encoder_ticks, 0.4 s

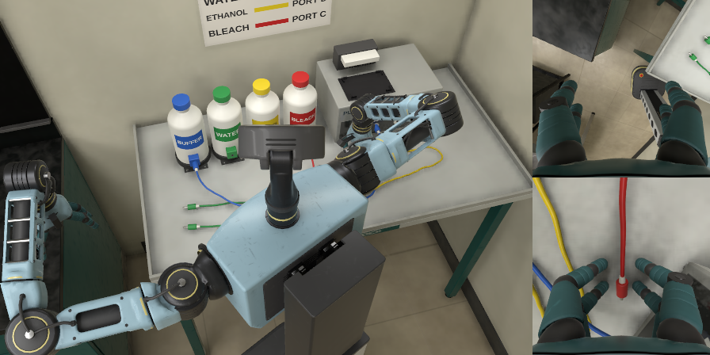R joints 47 99 -83 102 90 -55 8, 309 -525 15, 0 0 -100, 100 -8 0, 35, tips 19 -25 131, 19 26 131, -19 24 131, -19 -26 131. L joints 101 77 -77 108 -80 112 -57, 409 366 316, 0 0 -100, 0 -100 0, 112, tips 19 66 131, 19 -66 131, -19 -66 131, -19 66 131. Torso joints 770. Base. Camera -389 349 1325, 50 -35 -79, -62 -79 -4
2585,3177,1108,3204,3068,1426,2136,35,19,-25,131,19,26,131,-19,24,131,-19,-26,131,3193,2919,1173,3272,1137,3317,1402,112,19,66,131,19,-66,131,-19,-66,131,-19,66,131,770,0,0,2048

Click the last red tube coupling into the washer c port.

2593,3205,1120,3229,3079,1411,2122,35,19,-26,130,19,25,131,-19,27,131,-19,-22,130,3194,2920,1174,3273,1138,3318,1402,112,19,66,131,19,-66,131,-19,-66,131,-19,66,131,770,0,0,2048
